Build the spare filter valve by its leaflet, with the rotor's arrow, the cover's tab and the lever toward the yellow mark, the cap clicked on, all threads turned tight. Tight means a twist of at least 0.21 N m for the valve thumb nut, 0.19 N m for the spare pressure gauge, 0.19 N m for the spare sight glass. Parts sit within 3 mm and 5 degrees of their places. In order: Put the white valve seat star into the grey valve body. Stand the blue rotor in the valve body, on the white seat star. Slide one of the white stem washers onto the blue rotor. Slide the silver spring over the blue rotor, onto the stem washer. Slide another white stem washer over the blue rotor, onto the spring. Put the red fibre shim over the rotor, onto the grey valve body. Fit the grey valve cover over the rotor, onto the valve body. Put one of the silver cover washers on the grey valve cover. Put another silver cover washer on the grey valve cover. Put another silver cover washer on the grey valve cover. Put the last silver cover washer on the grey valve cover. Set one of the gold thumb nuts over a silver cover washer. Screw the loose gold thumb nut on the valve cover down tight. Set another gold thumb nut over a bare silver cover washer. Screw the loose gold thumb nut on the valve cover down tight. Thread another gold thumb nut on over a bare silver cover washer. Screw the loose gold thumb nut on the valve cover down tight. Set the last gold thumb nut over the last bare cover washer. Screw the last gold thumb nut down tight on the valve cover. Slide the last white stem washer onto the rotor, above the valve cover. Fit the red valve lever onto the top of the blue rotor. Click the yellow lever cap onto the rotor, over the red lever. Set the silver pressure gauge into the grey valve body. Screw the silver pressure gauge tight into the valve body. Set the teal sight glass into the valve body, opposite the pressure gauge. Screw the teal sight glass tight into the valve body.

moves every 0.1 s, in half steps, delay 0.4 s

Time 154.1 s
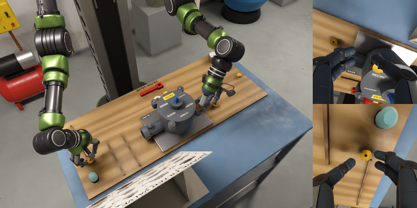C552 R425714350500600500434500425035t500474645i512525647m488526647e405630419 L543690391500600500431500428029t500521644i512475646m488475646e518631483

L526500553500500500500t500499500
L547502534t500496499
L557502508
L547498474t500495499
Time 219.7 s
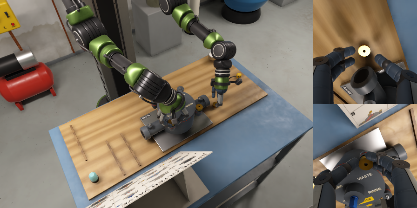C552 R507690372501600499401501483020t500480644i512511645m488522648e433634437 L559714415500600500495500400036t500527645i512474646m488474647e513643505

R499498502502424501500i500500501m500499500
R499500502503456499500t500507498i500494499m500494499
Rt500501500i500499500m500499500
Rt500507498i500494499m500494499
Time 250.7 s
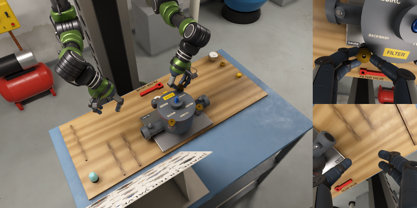C552 R447682384500600499400500503050t500466646i512533647m488533646e404648464 L517691418500600501415501448015t500517643i512481646m488487645e503646508

Lt500489495i500512496m500507497
L506494491t500501500i500501500m500501500
Lt500501500i500499500m500499500
L503492493t500502500i500497500m500498500
L501480496t500502500i500496500m500498499
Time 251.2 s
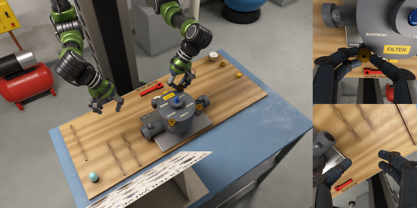C552 R447682384500600499400500503050t500466646i512533647m488533646e404648464 L517691418500600501411500454015t500517643i512481646m488488645e504645507

L501464498t500503500m500499499
L499456502t500502500
L499460504m500496500
L499474504t500502501i500499500m500494501
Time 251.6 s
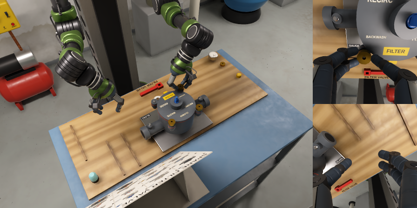C552 R447682383500600499400500503050t500466646i512533647m488533646e404648464 L518690417500600500411500455022t500520644i512479646m488482646e505645506

Lt500503501i500499500
Lt500503501i500499500m500496501
Lt500502501i500499500
hold
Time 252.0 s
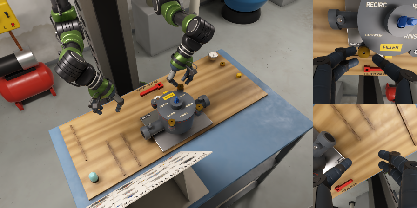C552 R447682383500600499400500503050t500466646i512533647m488533646e404648464 L518683417500600500411500455026t500522644i512477646m488480645e505645505

L499498502
Lt500501500
L510494513500498500500t500502500i500499500m500498500
L532490534500494500500
L554496558500490500500i500499500
L570510578500488500500
L579526588500488500500
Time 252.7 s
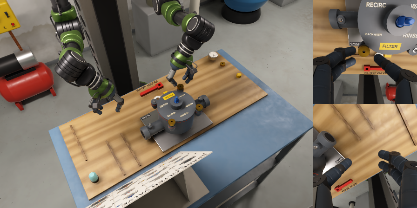C552 R447682383500600499400500503050t500466646i512533647m488533646e404648464 L518683417500600500411500455033t500526645i512475646m488476646e505644505

L583538589500488500500
L582542587501488498500
L580544586503488499500
L579544588503488499500
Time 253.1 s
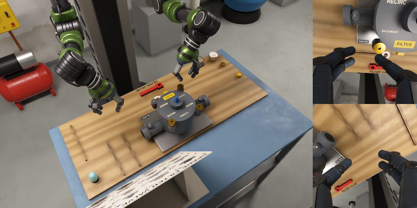C552 R447682383500600500400500503050t500466646i512533647m488533646e404648464 L526682425500600500413500450036t500527645i512474646m488474646e505646511

L579546588501488498500
L580546586501488498500
L580546586501488498500
L580546586501488498500
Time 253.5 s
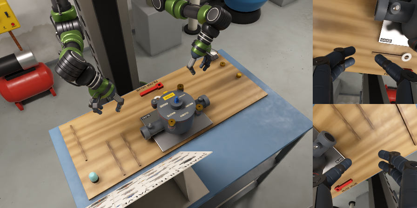C552 R447682384500600499400500503050t500466646i512533647m488533646e404648464 L539689439500600499417500445036t500527645i512474646m488474646e505648520

L580546586501490498500
L580546586503490499500
L580546586503488499500
L574544579500488500500
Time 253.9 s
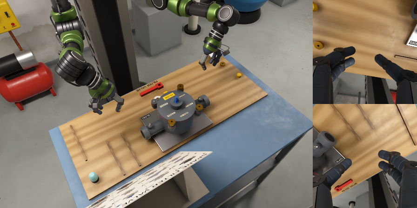C552 R447682383500600499400500503050t500466646i512533647m488533646e404648464 L556698457500600500422500438036t500527645i512474646m488474646e504648524

L563542568501490498500
L543532548501494498500
L522516526
hold
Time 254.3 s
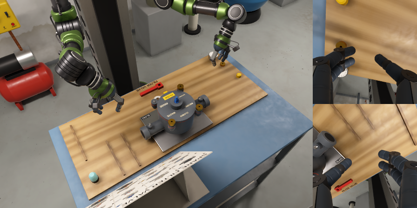C552 R447682383500600499400500503050t500466646i512533647m488533646e404648464 L571707472500600500426500432036t500527645i512474646m488474646e508648525

hold
hold
hold
hold
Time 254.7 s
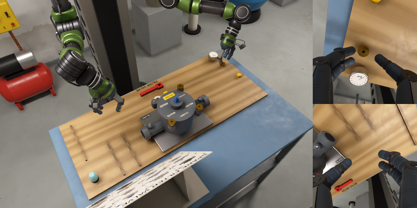C552 R447682384500600499400500503050t500466646i512533647m488533646e404648464 L580713482500600500430500429036t500527645i512474646m488474646e512647526

L498500499
hold
hold
hold
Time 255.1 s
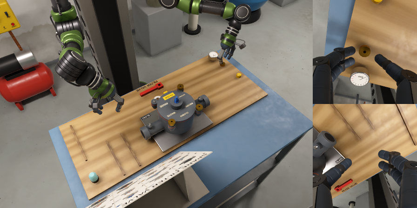C552 R447682383500600499400500503050t500466646i512533647m488533646e404648464 L580713482500600500430500429036t500527645i512474646m488474646e512647526

L497514503
L496530505
L496540505
L497536503t500496500i500504500m500504500
L497524501i500505500
L497512501t500496500m500504500
Lt500496500i500505500m500504500
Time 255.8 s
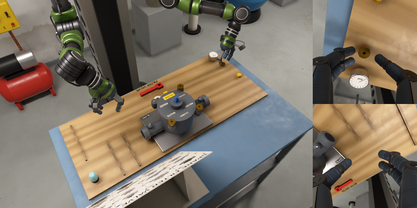C552 R447682383500600499400500503050t500466646i512533647m488533646e404648464 L580716482500600500430500429036t500527645i512474646m488474646e512647525

Lt500496500i500505500m500504500
Lt500496500i500505500m500504500
Lt500496500i500505500m500504500
Lt500498500i500505500m500505500
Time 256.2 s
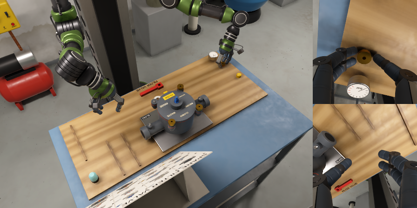C552 R447682383500600499400500503050t500466646i512533647m488533646e404648464 L579721482500600500430500429029t500524645i512478646m488477646e513647525

Lt500498499i500502499m500502499
Lt500494497i500504498m500504498
Lt500489496i500507497m500507497
L497496497
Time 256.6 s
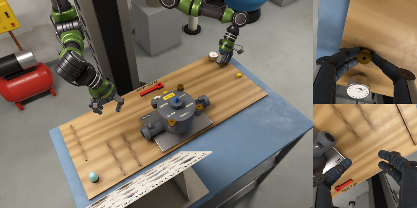C552 R447682384500600499400500503050t500466646i512533647m488533646e404648464 L579721482500600500430500429020t500520646i512483647m488481647e513647525

L490476483
L481454462i500508497
L467440437
L457438418t500492497
L454438406
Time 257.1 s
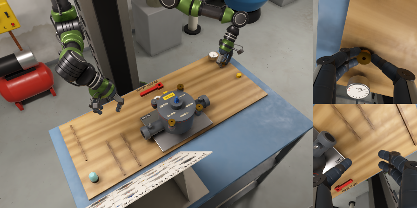C552 R447682383500600499400500503050t500466646i512533647m488533646e404648464 L579721482500600500430500429018t500518644i512484646m488482646e513647525

L452438403
L452438403
L451438403
L450440405
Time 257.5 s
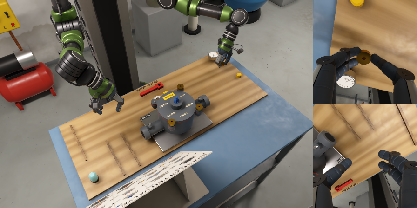C552 R447682384500600499400500503050t500466646i512533647m488533646e404648464 L575714474500600500430500429018t500518644i512484646m488482646e510647524

L448440404
L445442405
L440444407
L432448410
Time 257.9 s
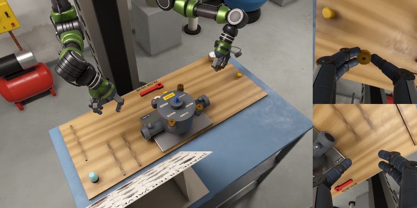C552 R447682383500600499400500503050t500466646i512533647m488533646e404648464 L566701454501600501430501429018t500518644i512484646m488482646e510647520

L426450416
L418456420
L411462426
L403468431
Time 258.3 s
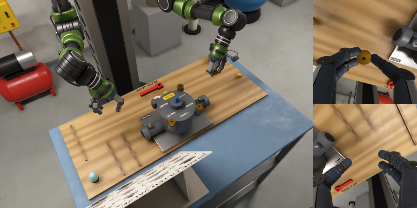C552 R447682383500600499400500503050t500466646i512533647m488533646e404648464 L556691436501600501430501429018t500518644i512484646m488482646e512646513

L395474439
L390482447
L386488457
L383494464
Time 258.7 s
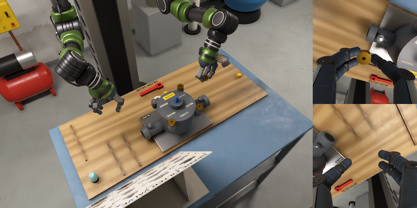C552 R447682383500600499400500503050t500466646i512533647m488533646e404648464 L542683421501600501430501429018t500518644i512484646m488482646e511644506

L382496468
L381500470
L383502468
L397504472
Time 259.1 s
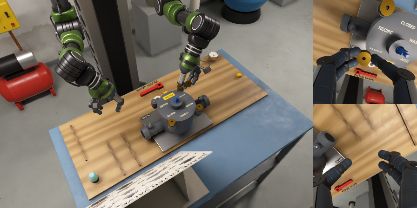C552 R447682383500600499400500503050t500466646i512533647m488533646e404648464 L522680410501600501430501429018t500518644i512484646m488482646e506643502

L416506479
L451504489
L477502497
hold
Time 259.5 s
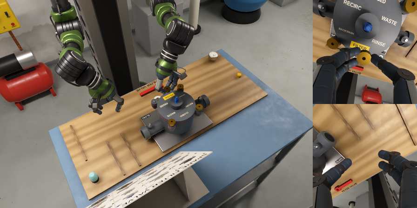C552 R447682383500600499400500503050t500466646i512533647m488533646e404648464 L501680404501600501430501429018t500518644i512484646m488482646e500643500

L501498503499500502500
hold
Lm500508497
hold
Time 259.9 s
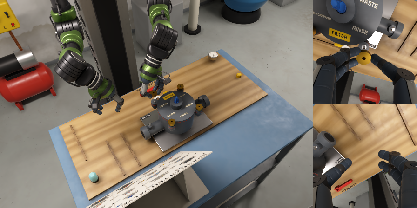C552 R447682383500600499400500503050t500466646i512533647m488533646e404648464 L489681401501600501430501429018t500518644i512484646m488482646e497642498

hold
L501498503
L503498503
hold
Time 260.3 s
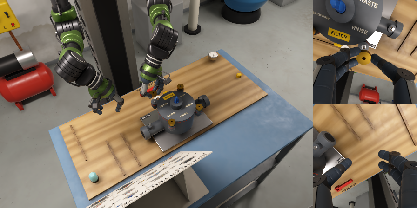C552 R447682383500600499400500503050t500466646i512533647m488533646e404648464 L490681401500600500430500429018t500518644i512484646m488482646e497642498

hold
hold
L500518504
L500538504498498499500
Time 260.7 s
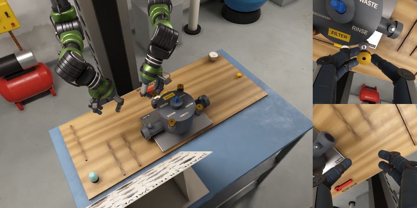C552 R447682383500600499400500503050t500466646i512533647m488533646e404648464 L490681401500600500430500429018t500518644i512484646m488482646e497642498

L500542504
L501534503
L501524503
L501520503
L499512502
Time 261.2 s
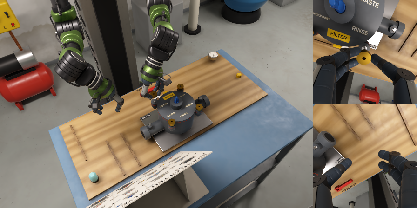C552 R447682383500600499400500503050t500466646i512533647m488533646e404648464 L490684401500600500430500429018t500518644i512484646m488482646e497643499

hold
hold
L500500504500538500500
L500502504500576500500
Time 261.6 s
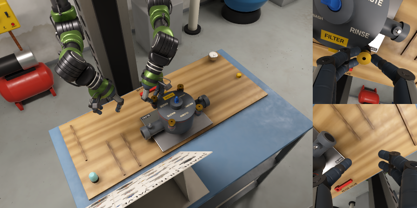C552 R447682383500600499400500503050t500466646i512533647m488533646e404648464 L490689401500600500430500428018t500518644i512484646m488482646e497643500

L500502504500602500500
L499500504500608500500
L499500504502610501500
L499500504502604501500
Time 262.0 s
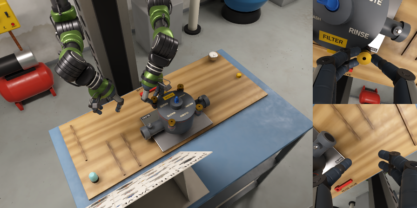C552 R447682383500600499400500503050t500466646i512533647m488533646e404648464 L490690401500600500426500433018t500519644i512485646m488483645e497643499

L499500504501572503500
Lt500493498i500505498m500504499
L500498504502510501500t500498500i500502500m500502500
Lt500501500i500499500m500499500
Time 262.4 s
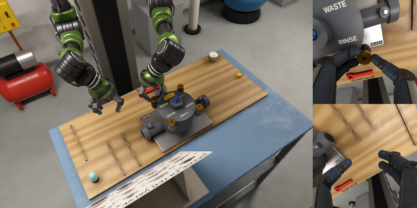C552 R447682383500600499400500503050t500466646i512533647m488533646e404648464 L490690401501600499400501491017t500519644i512485646m488483645e499639489

Lt500502500i500498500m500498500
Lt500503500i500497500m500497500
Lt500504500i500497500m500496500
Li500497500
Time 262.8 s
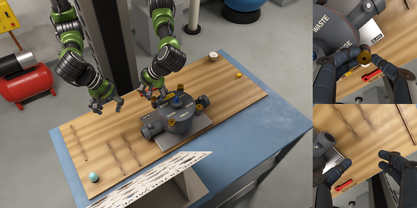C552 R447682383500600499400500503050t500466646i512533647m488533646e404648464 L490690401499600499403500523018t500519644i512484646m488482646e499636484

Lm500499500
L499494502t500501500i500496500m500499500
L499480502t500501500m500498500
L499464502t500502501m500498501
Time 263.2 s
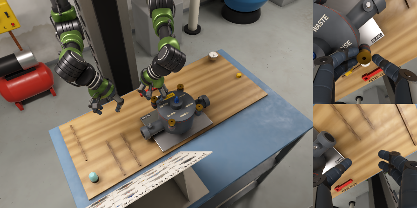C552 R447682383500600499400500503050t500466646i512533647m488533646e404648464 L490690401500600500403500523026t500523645i512480646m488479646e499635484

L501458503i500498501m500498501
L501460503
L501474503i500499500m500499500
hold
hold
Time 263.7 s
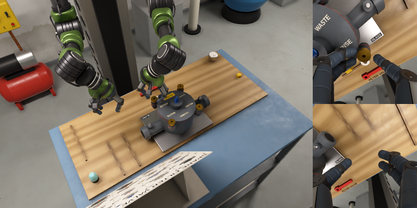C552 R447682383500600499400500503050t500466646i512533647m488533646e404648464 L490687401500600500403500523031t500525645i512476646m488477646e499635484

hold
R529498514500494500500t500505500i500496500m500496500 L523498518500488500500t500499500
R558496528500486500500i500495500m500495500 L547496534500474500500t500496499i500503500m500503500
R588494539500480500500t500506500i500495500 L565496548500464500500t500498500i500502500m500502500
